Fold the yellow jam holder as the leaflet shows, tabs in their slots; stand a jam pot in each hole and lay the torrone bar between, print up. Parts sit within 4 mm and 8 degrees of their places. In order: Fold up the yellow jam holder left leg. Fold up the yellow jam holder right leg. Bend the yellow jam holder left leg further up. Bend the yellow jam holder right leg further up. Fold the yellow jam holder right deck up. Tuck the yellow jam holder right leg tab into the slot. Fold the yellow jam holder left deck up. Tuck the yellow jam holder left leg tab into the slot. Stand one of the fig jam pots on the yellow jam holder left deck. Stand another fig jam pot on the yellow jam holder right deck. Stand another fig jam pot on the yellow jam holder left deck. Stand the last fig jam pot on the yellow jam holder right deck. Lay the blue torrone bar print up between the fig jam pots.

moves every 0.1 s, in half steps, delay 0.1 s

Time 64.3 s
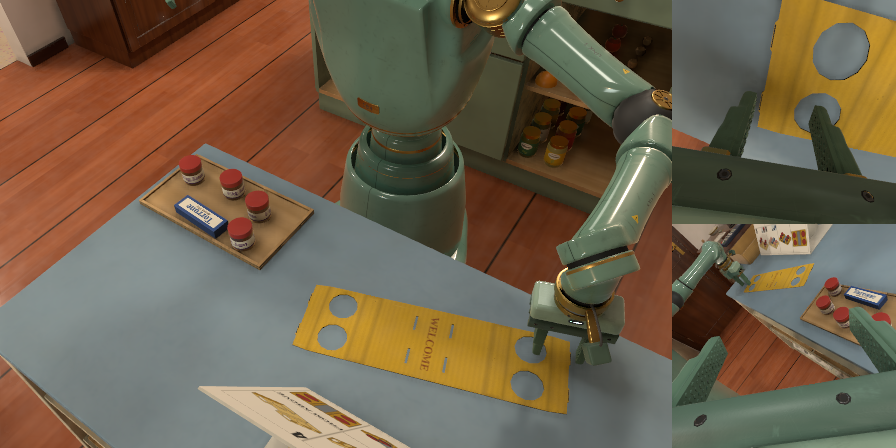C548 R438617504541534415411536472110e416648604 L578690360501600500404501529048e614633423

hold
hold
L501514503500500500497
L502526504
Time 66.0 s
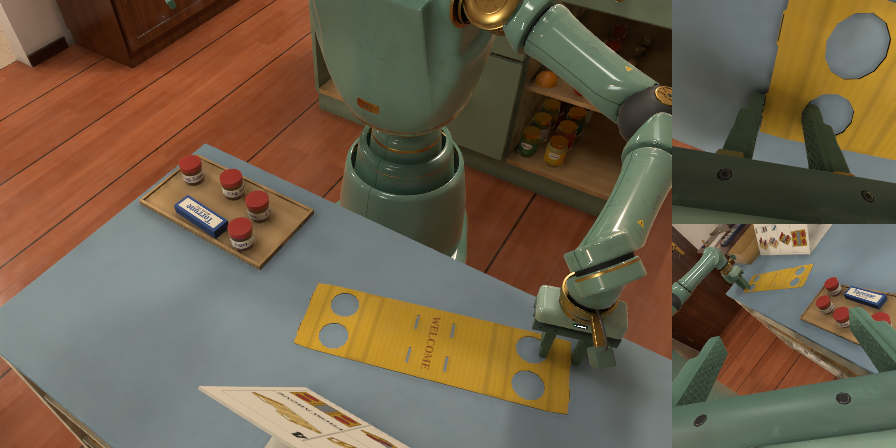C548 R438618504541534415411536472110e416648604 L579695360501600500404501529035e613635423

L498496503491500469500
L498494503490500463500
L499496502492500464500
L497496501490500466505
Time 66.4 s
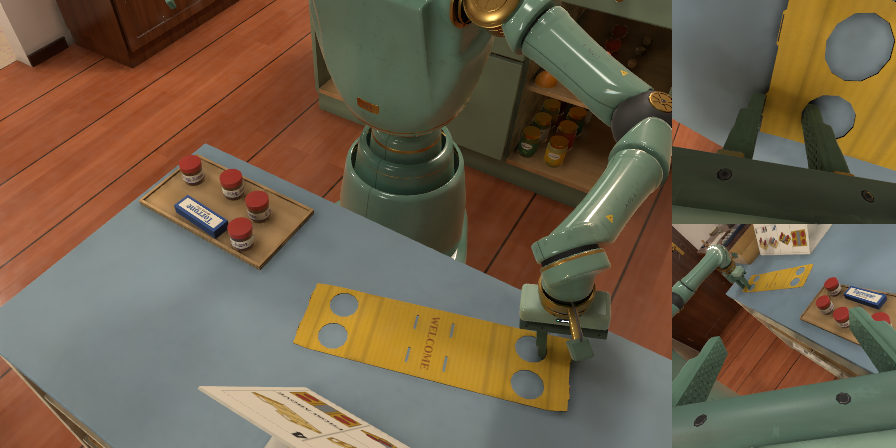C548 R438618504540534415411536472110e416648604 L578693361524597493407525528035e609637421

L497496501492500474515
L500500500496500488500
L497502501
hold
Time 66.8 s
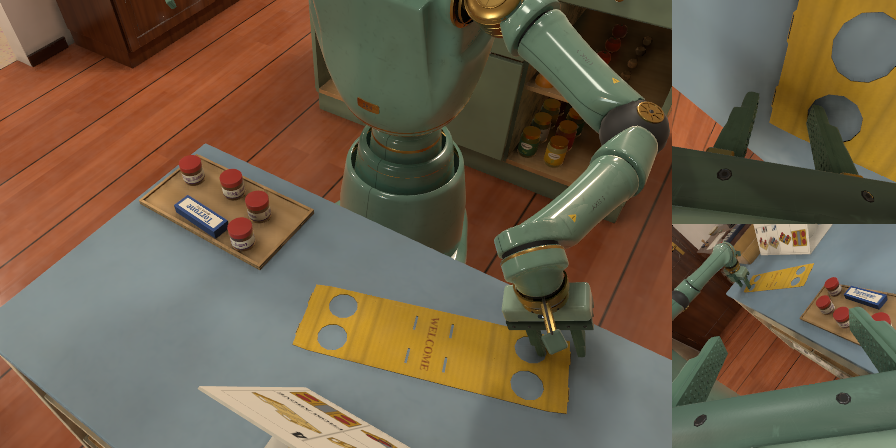C548 R438617505541534415411536472110e416648604 L579692360538592488412540526044e607638420

L494502501503500507500
L494494501506500520500
L493490496507500528514
L487494487507500528500
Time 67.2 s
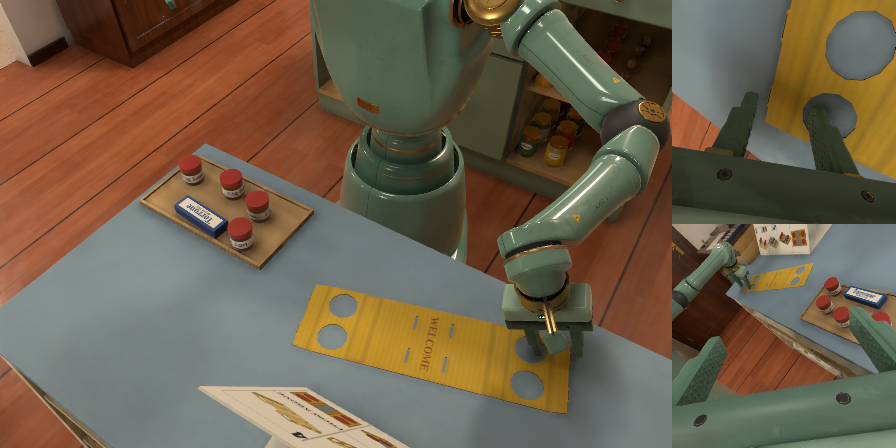C548 R438618504541534415411537472110e416648604 L578691360530595491409531527045e609637420

L481502481507500528524
L478506479508500529500
L477504481507500528513
L477504481507500528500
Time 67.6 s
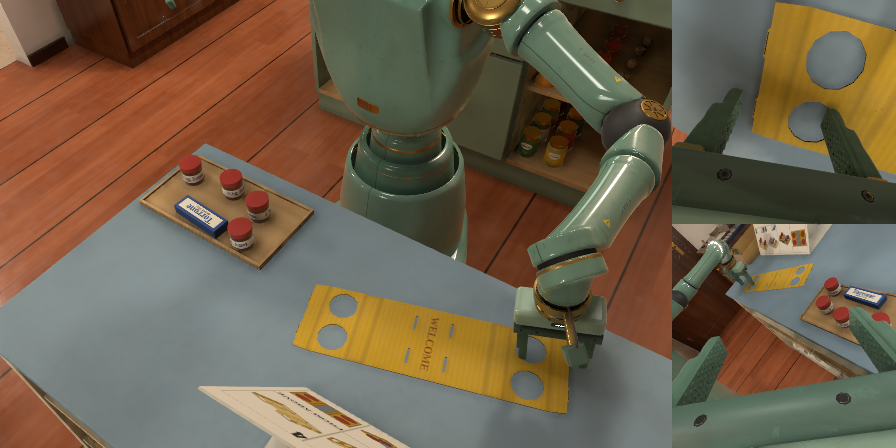C548 R438618504540534415411536472110e416648604 L574692357509600498405510529084e606638419

L483502485506502520500
L490500494
L498500499499500502500
hold
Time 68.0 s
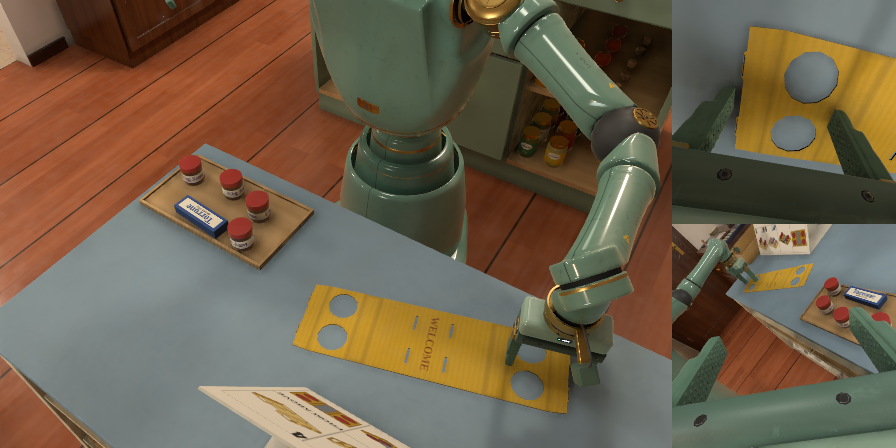C548 R438618504541534415411536472110e416648604 L570692354498600501404498529084e604639418

hold
L500510500
L500522500
L500518500
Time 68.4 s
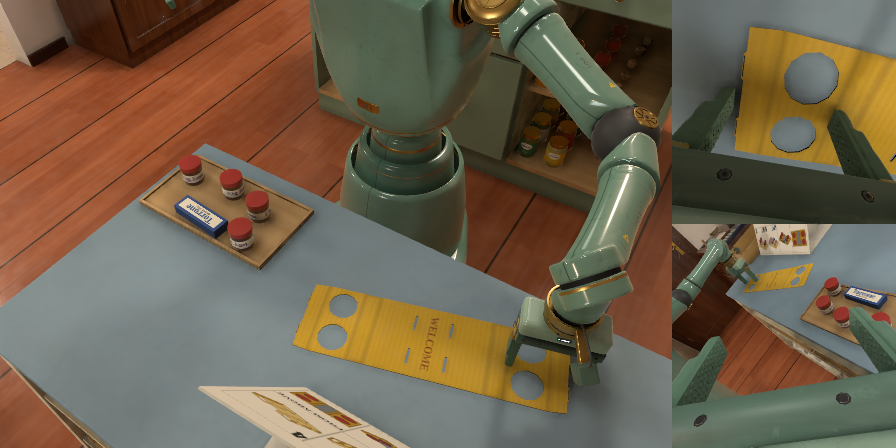C548 R438618504541534415411536472110e416648604 L571694354498600501404498529084e604640418

L500512500502500501494
L500514500
L494516501501500506494
L494520501501500506494
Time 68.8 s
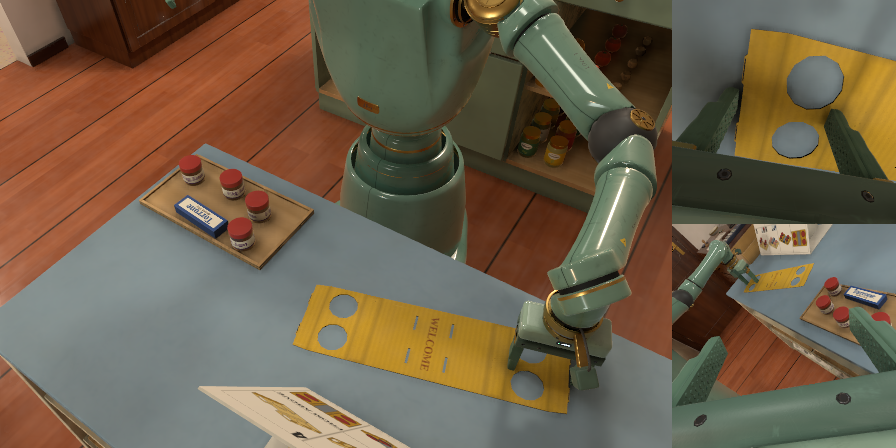C548 R438618505541534415411536472110e416648604 L571695354499600500404499529075e603640418

L493526503502500504495
hold
hold
L494524501501500498494
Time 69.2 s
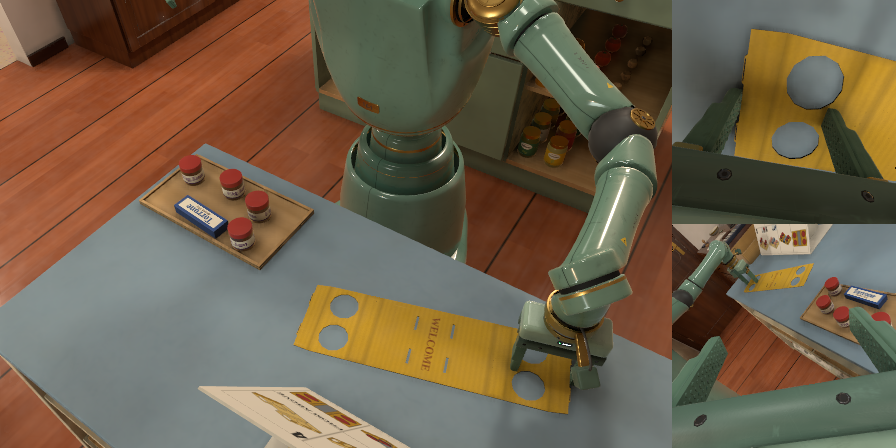C548 R438618505541533415411536472110e416648604 L572695354499600500404499529072e603641418

L497520501498500492500
L500516500497500486500
L500516500496500483500
L500514500495502481494
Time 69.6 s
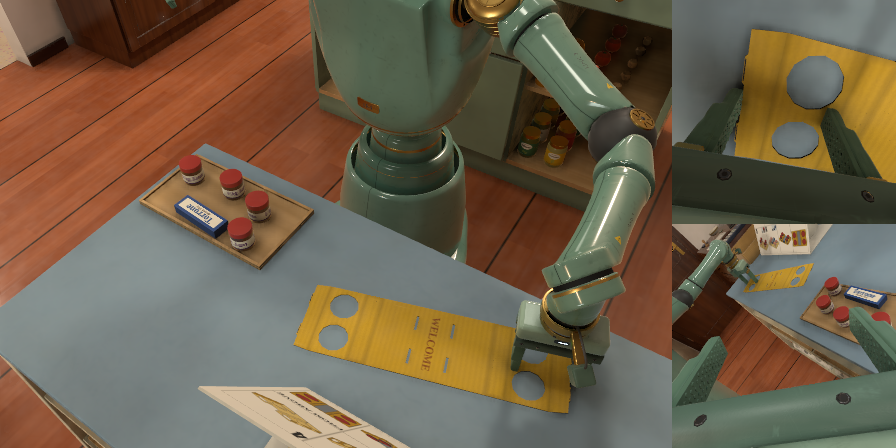C548 R438618505541533415411536472110e416648604 L571694354504600498404505529071e603640418

L498514499495502478500
L500516500
hold
L500520500500500496494
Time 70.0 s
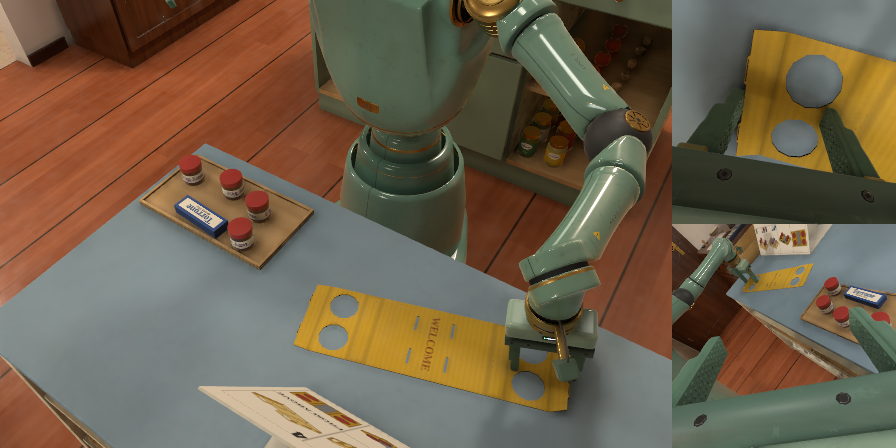C548 R438618505541533415411536472110e416648604 L571693354514599495405515528068e601641417

hold
L500520500499502497494
L500520500499502497500
hold
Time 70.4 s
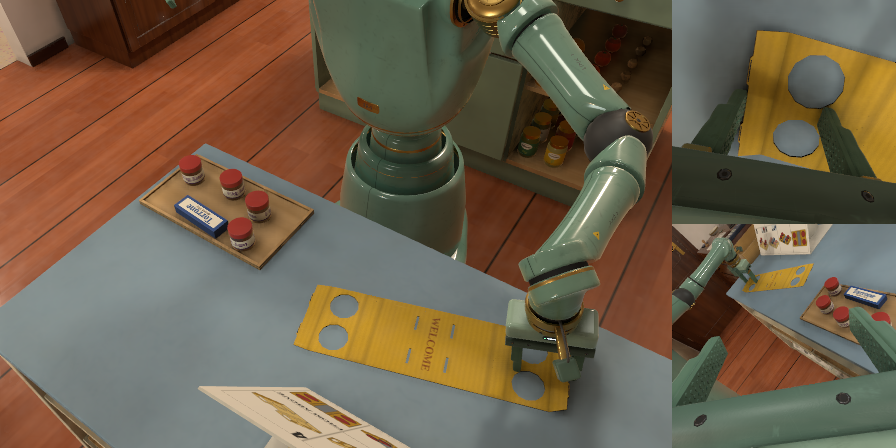C548 R438618505541533415411536472110e416648604 L572693353514599495405515528064e602640417

hold
L497520501501500498494
hold
hold
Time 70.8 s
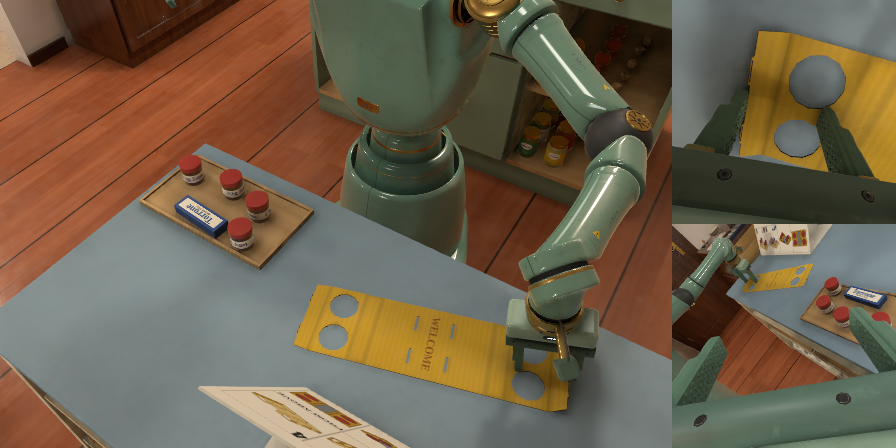C548 R438617505541533415411536472110e416648604 L572693353515599495405516528062e601640417

hold
L496520502501500498494
hold
L494520501500502500494
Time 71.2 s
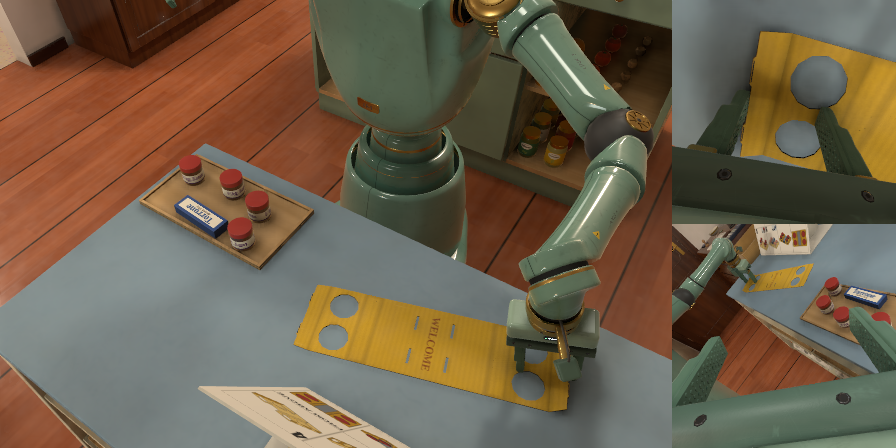C548 R438617505541533415411536472110e416648604 L572693353516599495406517528060e601640417

hold
L494520501503500499500
hold
L494518501497500498500
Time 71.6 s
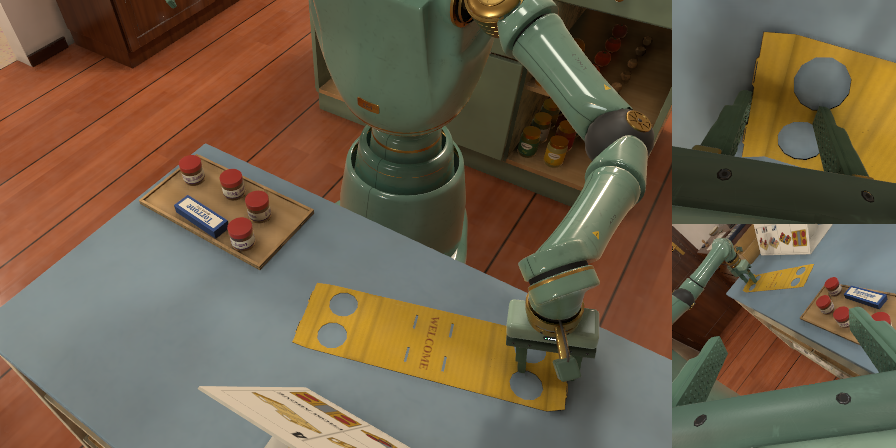C548 R438617505541533415411536472110e416648604 L572693353516599495406516529056e601641417

L492514502484502492500
L490510501474506489494
L489510503469508486495
L487512506470508488494
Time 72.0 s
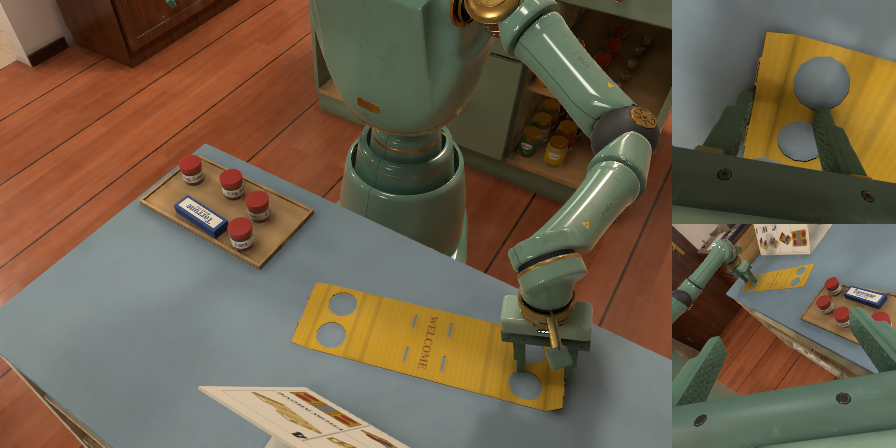C548 R438617505541533415411536472110e416648604 L571692353521596481408526528051e606639420

L484514507472508499500
L487514506478508510494
L495510504485508517500
L506500499488506519509
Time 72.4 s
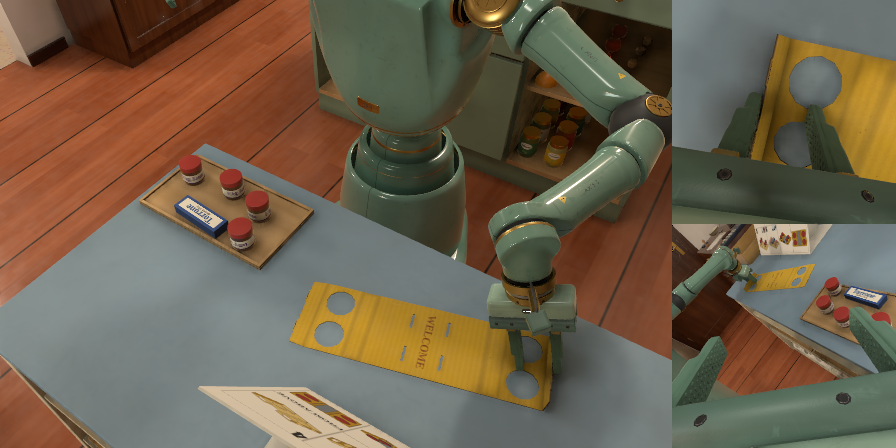C548 R438617505541533415411536472110e416648604 L569692354518590460409530527040e614635424

L513490498488506519500
L507478500491504515500
L482464506499502509500
L453464516507500504507
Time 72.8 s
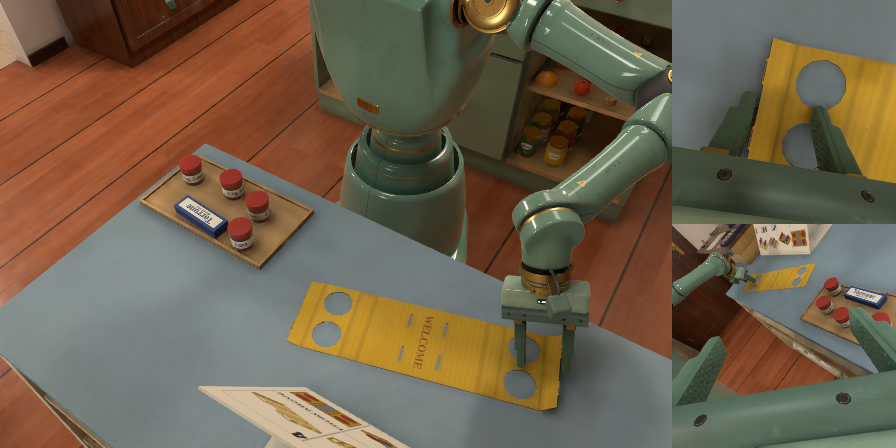C548 R438617504540534415411536472110e416648604 L570689354505588454406521529049e620628427

L430478522513498501500
L416494526516498501505
L408504528518498502500
L404508530518500502504
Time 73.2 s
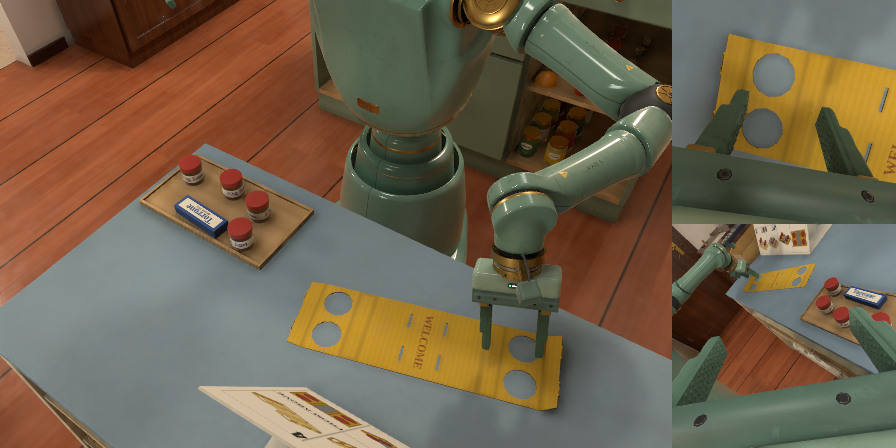C548 R438617504540534415411536472110e416648604 L552685360504593464406515530061e608639421

L401510531518500502500
L401508531518498502505
L403508532516498501500
L403508532516498501505
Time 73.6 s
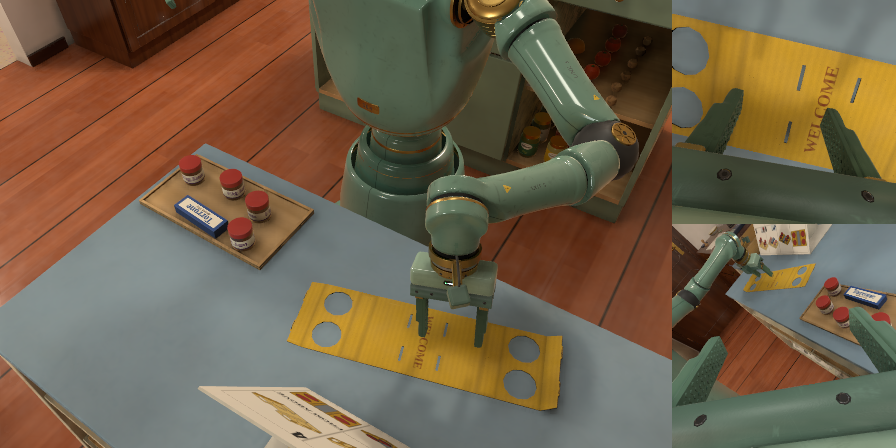C548 R438618504540534415411536472110e416648604 L533687365504597475405511530070e590646414

L404508530517498503500
L402506529517498503504
L404508530518498502500
L403510532518498502505
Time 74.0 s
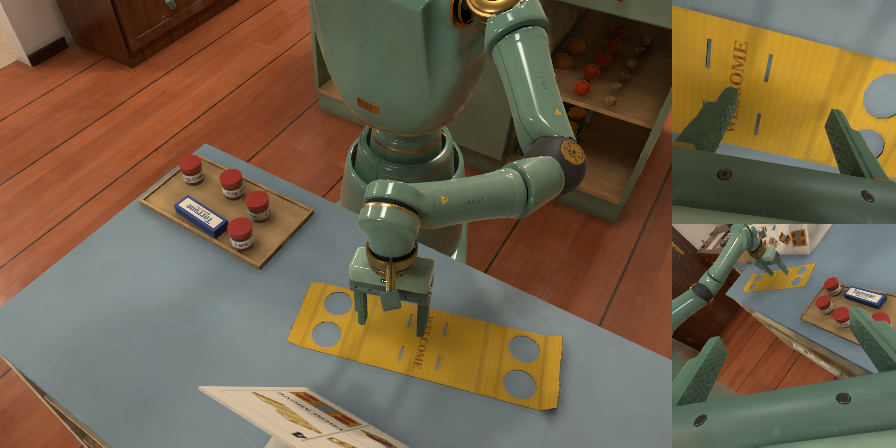C548 R438618504540534415411536472110e416648604 L512689372503599488405506530079e570647411

L403514532517500503500
L418514527515500502500
L455508517
hold
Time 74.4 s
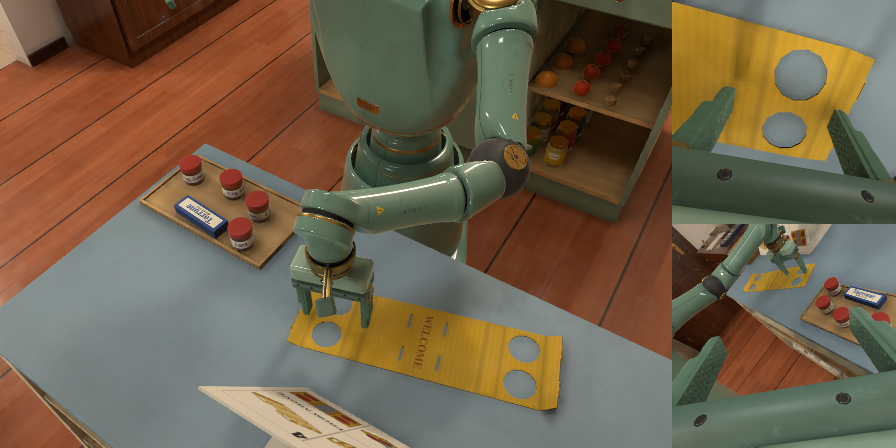C548 R438618504540534415411536472110e416648604 L493691378502600500405502530084e554647413

hold
hold
L500500500
L499500502500500500495
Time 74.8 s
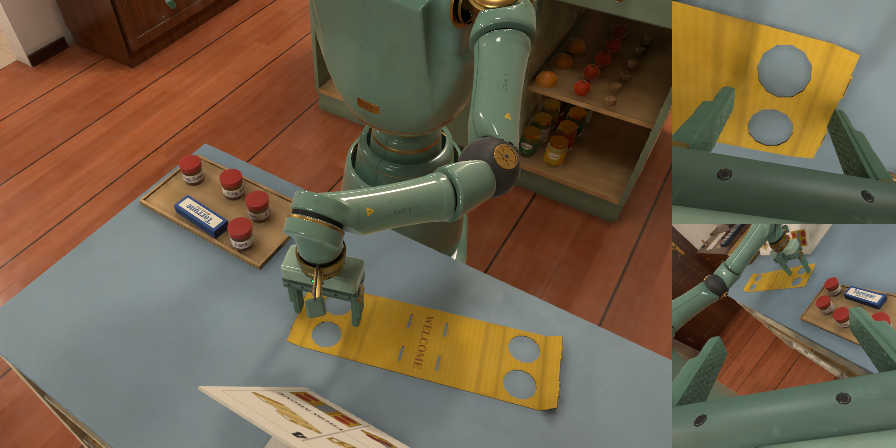C548 R438618504541534415411536472110e416648604 L493692378502600500405502530084e554647413

L487500529501500503500
L468502567501500506495
L470506564
L485510528500502500495
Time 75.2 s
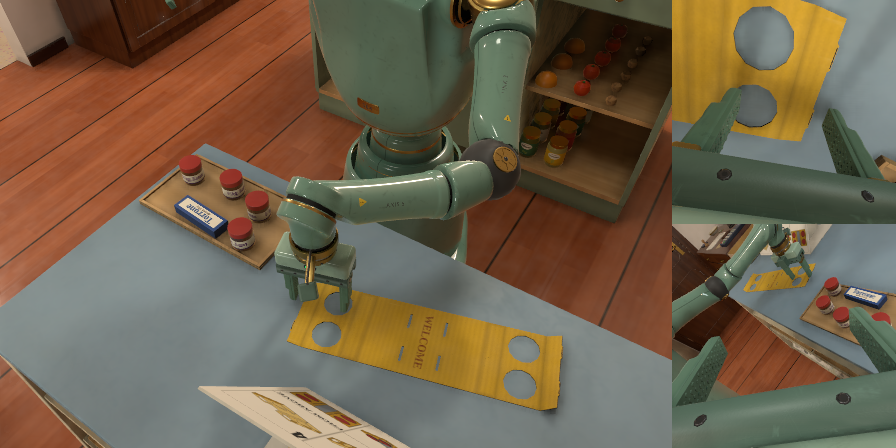C548 R438618504541534415411536472110e416648604 L488692388500600500405500530074e554649413

L497514505
L500516500502500501495
L502512501
L502504501500500500495
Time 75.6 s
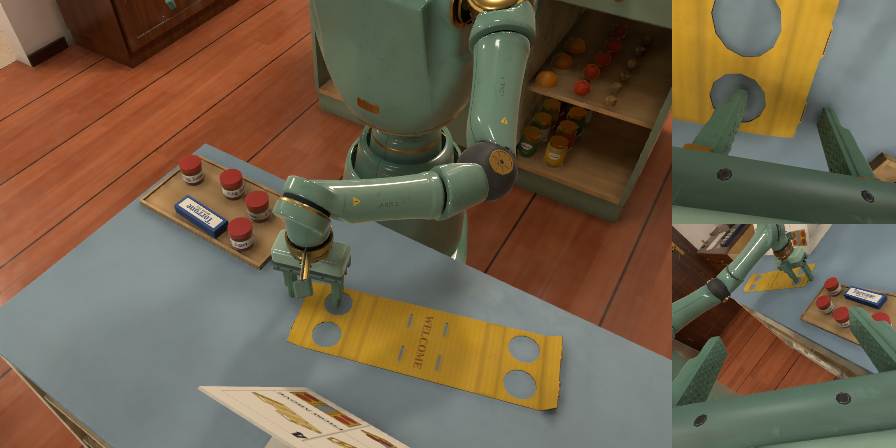C548 R438618504541534415411536472110e416648604 L487695388500600500405500530064e554651414

hold
L499502502500500500495
hold
L500502500502500501495
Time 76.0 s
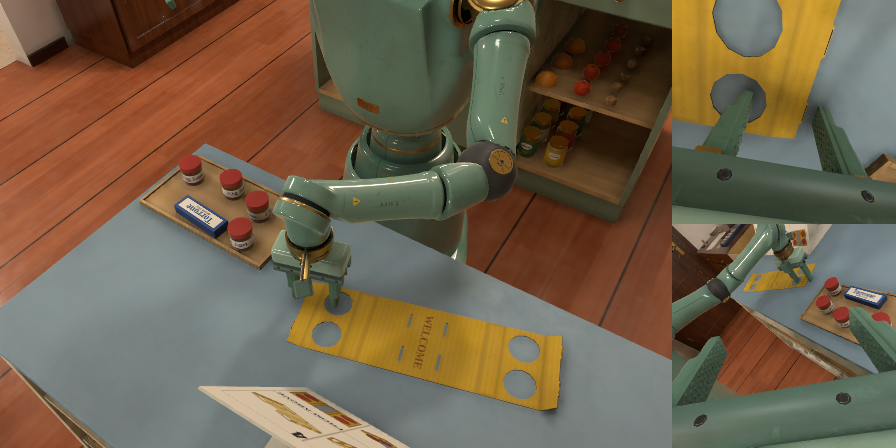C548 R438618504541534415411536472110e416648604 L487695388500600500405500530054e554651414

hold
L500502500500500500495
hold
L500502500499500502495
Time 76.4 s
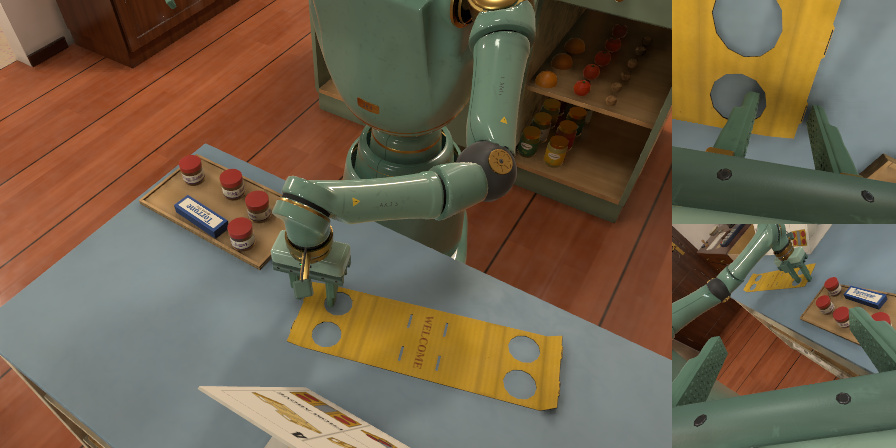C548 R438618504541534415411536472110e416648604 L487695388501600500405501530044e554650414

L500502500501500503500
L500502500502500501495
hold
L500502500500500500495
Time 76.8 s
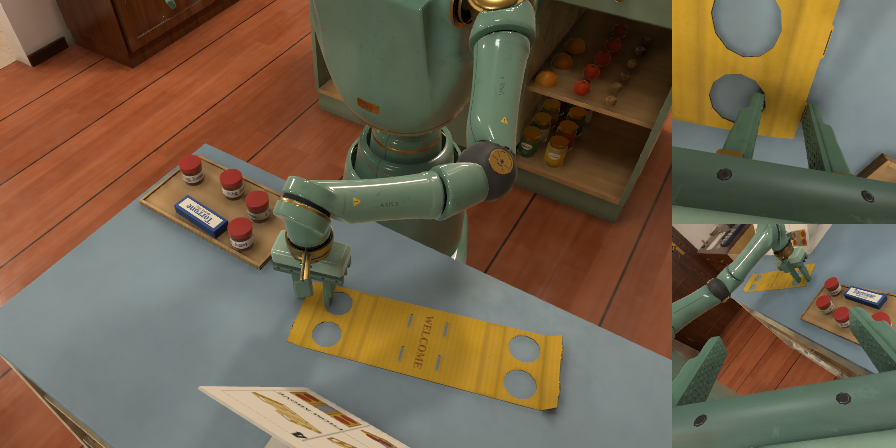C548 R438618504541534415411536472110e416648604 L487695388500600500405500530036e554651414

hold
hold
L500500500504500512500
L500496500508500526500
L502494501510500534500
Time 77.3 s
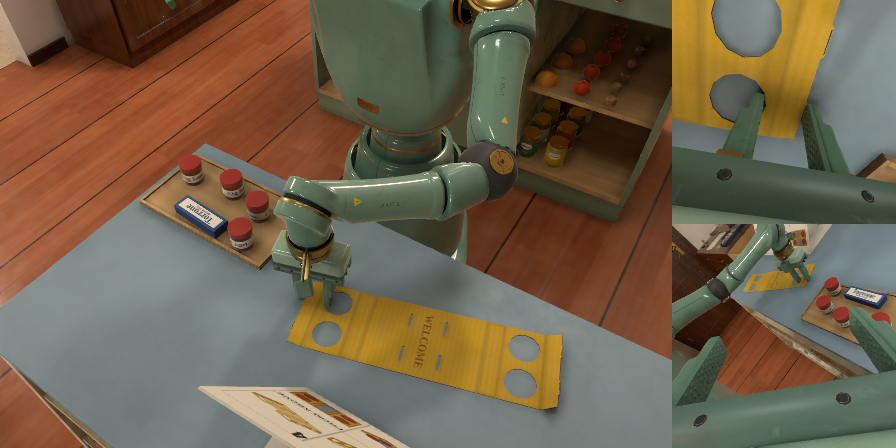C548 R438618505541534415411536472110e416648604 L487695388494600502405494530035e558652414

L503492499511500535500
L503492499511500535495
L503494499509500527500
hold
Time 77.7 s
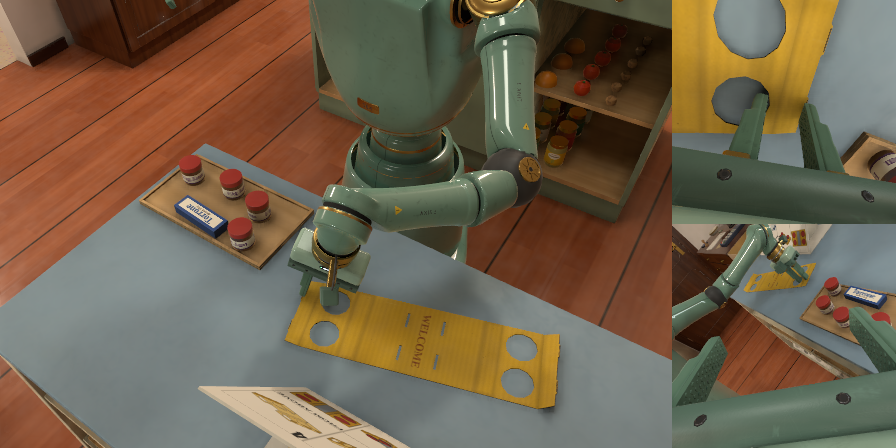C548 R438618504541534415411537472110e416648604 L487693388470595510410468529025e567657416

hold
L500496500501500506520
L503492499501500510500
L507492497499500494500
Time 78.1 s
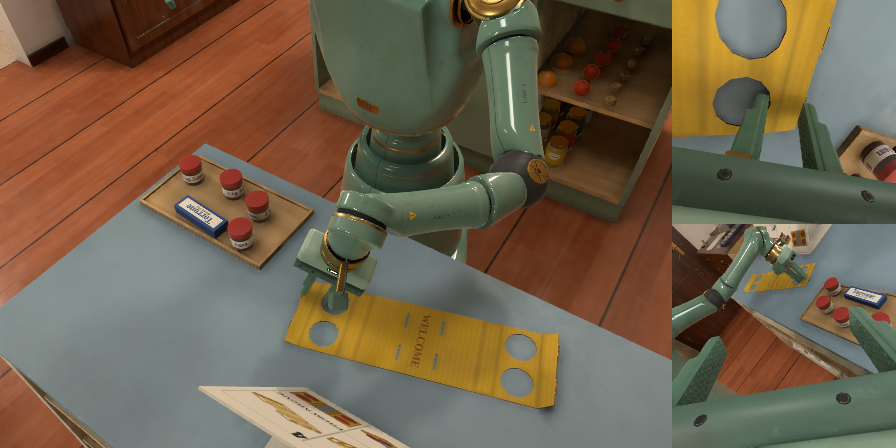C548 R438618505540534415411536472110e416648604 L487692389464593511412462528045e569657416

L501488498495500481513
L501490491491500473500
L506500478491500473513
L508504472491500473500
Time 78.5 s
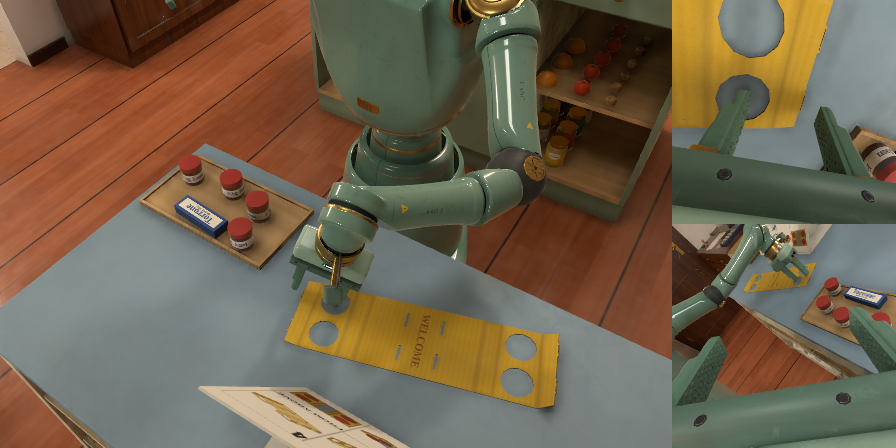C548 R438618504541534415411536472110e416648604 L488691387477597507408476530071e563652414

L508506472492500471513
L508504472492500471500
L510504473491500476500
L505502484495500485500
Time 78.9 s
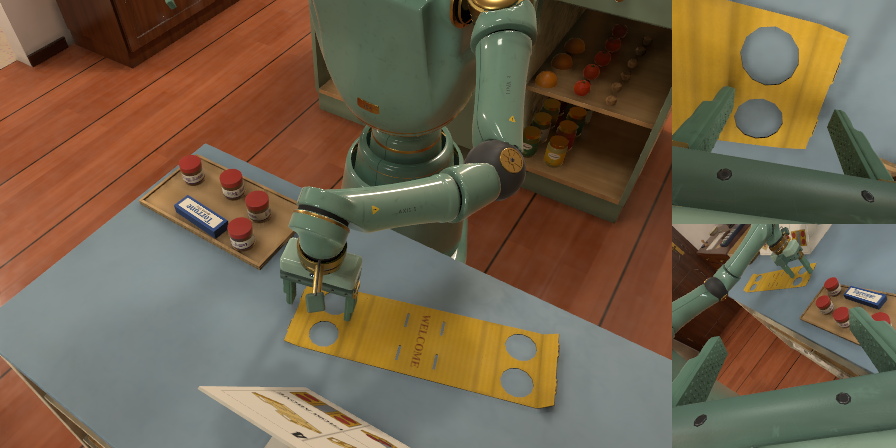C548 R438618504540534415411536472110e416648604 L490692380498600501405497530084e553647413

hold
L501498498
hold
L500498500
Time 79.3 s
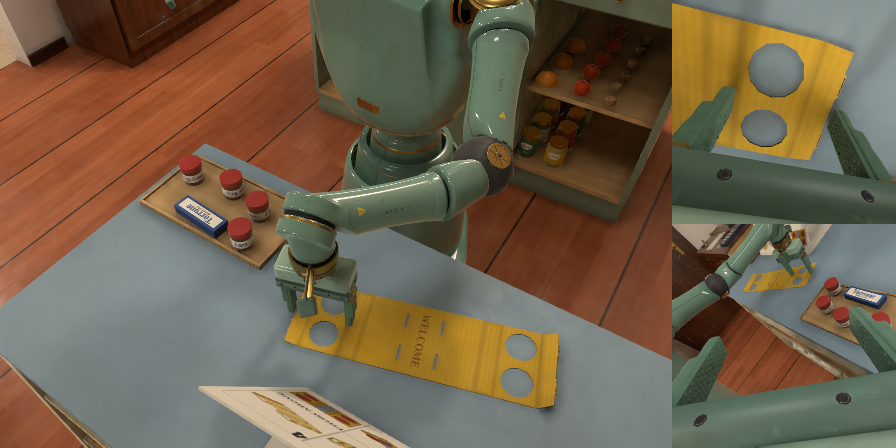C548 R438618504541534415411536472110e416648604 L490692378502600500405502530084e552647413

L496498502
L493498503
L496510502
L499522502
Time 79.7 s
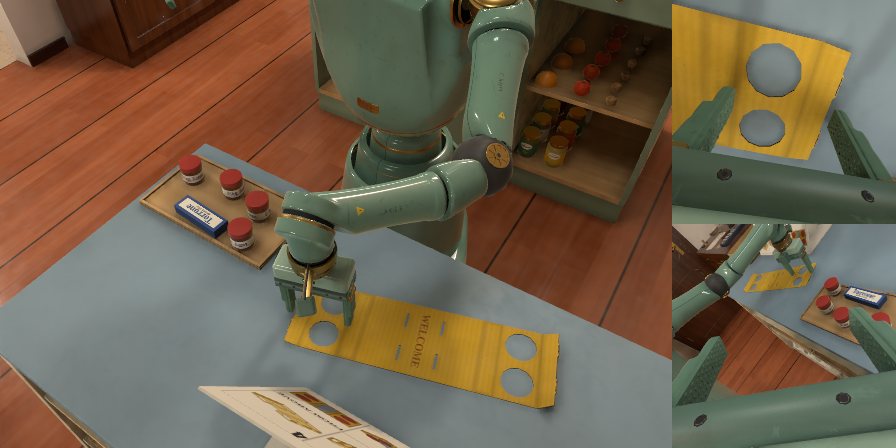C548 R438618504541534415411536472110e416648604 L489692379502600500405502530084e551647413

L500520500
L501510498498500499494
L503510499
L503514499
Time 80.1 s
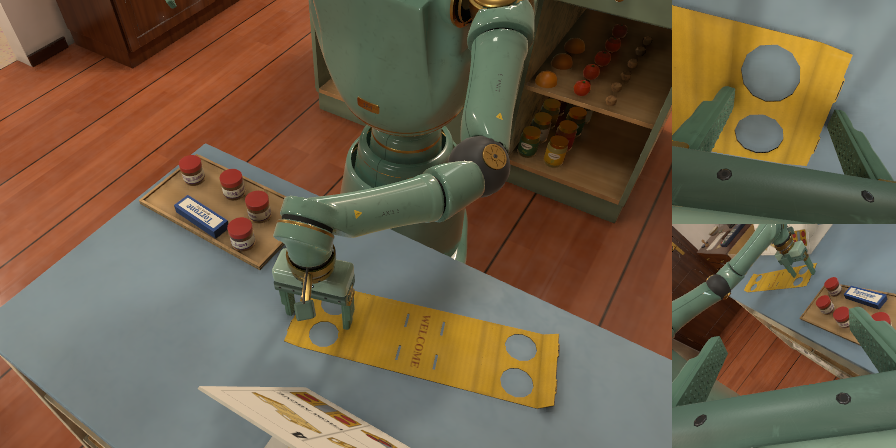C548 R438618505541534415411536472110e416648604 L489695379503600499405503530079e551648414

L504518500500500500494
L504524500
L506524499502500501495
hold
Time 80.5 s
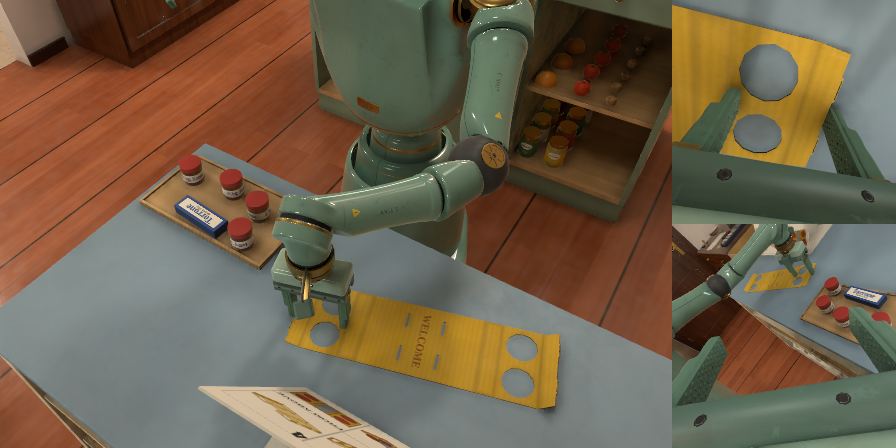C548 R438617505541533415411536472110e416648604 L489695379503600498405503530074e550648414

hold
hold
L503522499503500507504
L502518501506500513500
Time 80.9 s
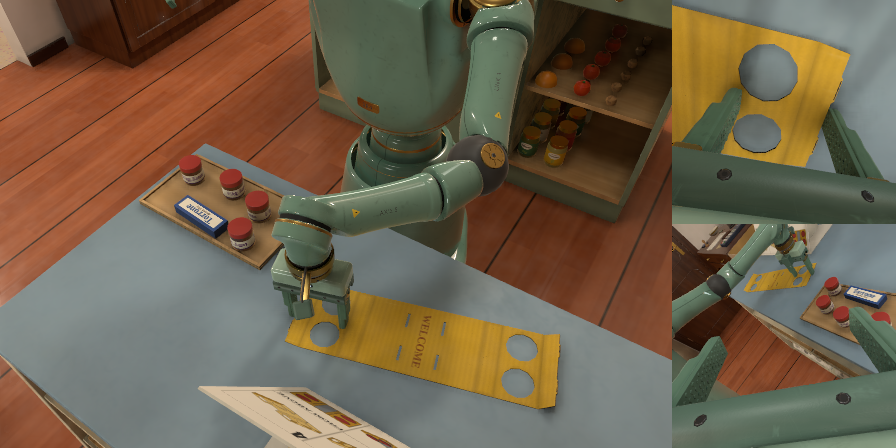C548 R438618505541533415411536472110e416648604 L489695379502600499405503530070e550648414

L502516501506500518504
L502514501507500519500
L503514499509500520500
L503512499508500521504
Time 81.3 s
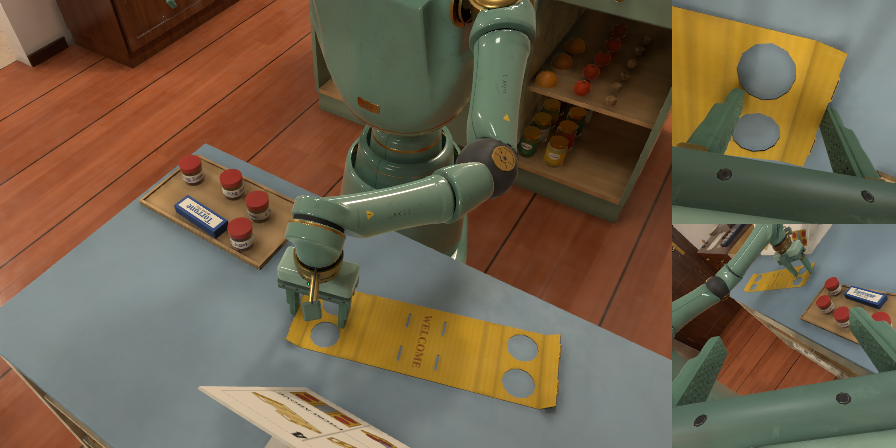C548 R438617505541533415411536472110e416648604 L489693379489599503405489531067e555649413

L500514500505500515500
L500518500503498507504
L500518500501498503504
L500520500501498503504
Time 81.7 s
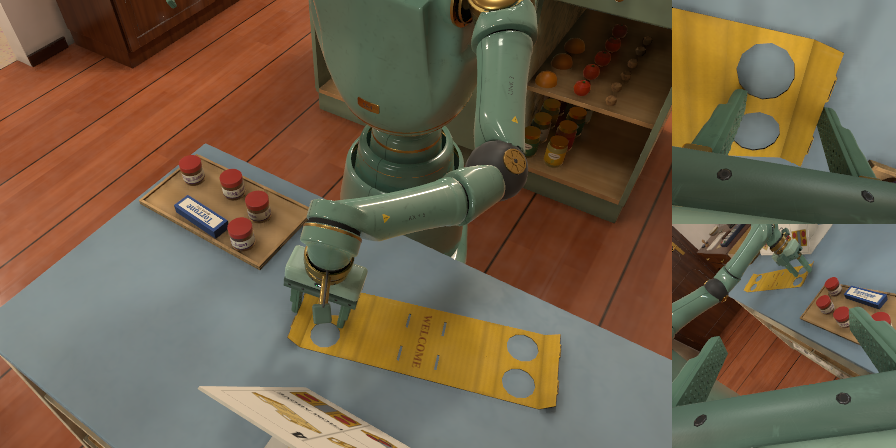C548 R438617505541533415411536472110e416648604 L489693379485599504406485530063e558650413

L500520500502500501504
L503520499502500501504
hold
hold
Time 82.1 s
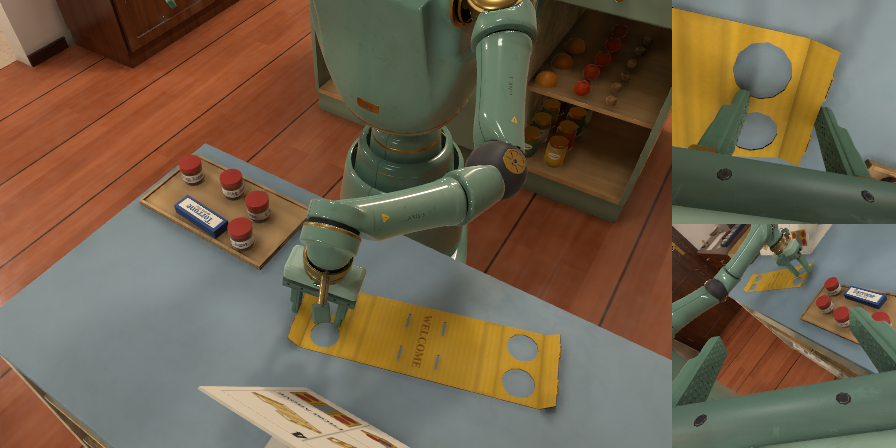C548 R438618505540533415411536472110e416648604 L488693379484599504406484530059e558651413

L506516499499498506504
L507514497493496515500
L507512497491494518506
L509512496491494518504
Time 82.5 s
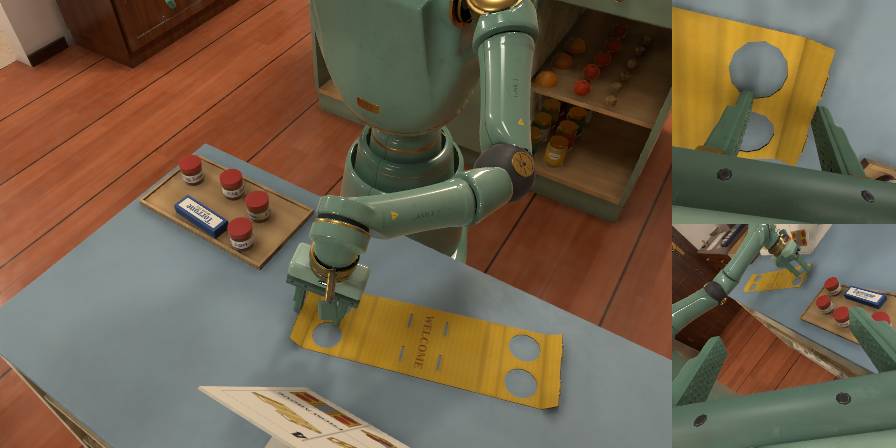C548 R438617505541533415411536472110e416648604 L488693379475597499407477529051e564653414

L512512496489492521504
L516512493485490524504
L520516494481490516504
L519516495477492507504
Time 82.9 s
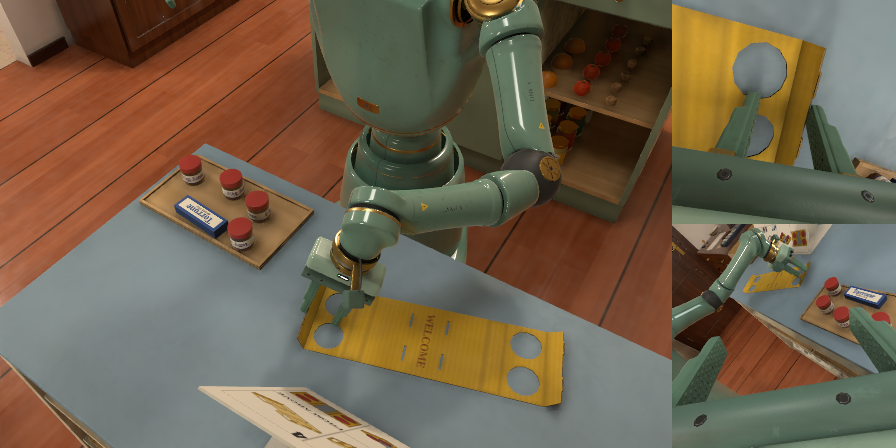C548 R438617505541533415411536472110e416648604 L490692378460591487410465527039e575658417

L510512499477492495500
L499504502478492486509
L491492504480494487500
L491486504484496488517
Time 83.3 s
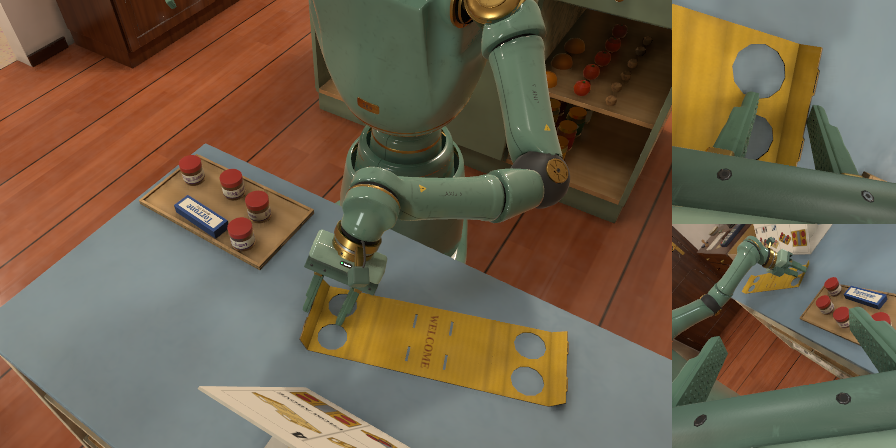C548 R438618504541534415411536472110e416648604 L490691378467588467407476528059e576659418

L498490503499500486500
L508502503514502481516
L513508498523502479500
L513508498525504478516
